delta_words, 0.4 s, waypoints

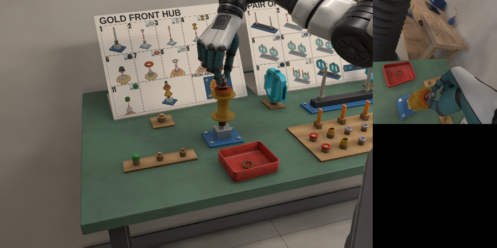R 73 297 732, 0 100 0, -56 0 -83, 7, tips 15 32 124, 15 63 126, 7 44 74, -10 40 66, -21 39 60. Base. Camera 458, -2 50 87, 100 4 0

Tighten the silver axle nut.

R away 1 cw 10 close 7t501511497i502487496m500500497r500500497l500500497 B500500500
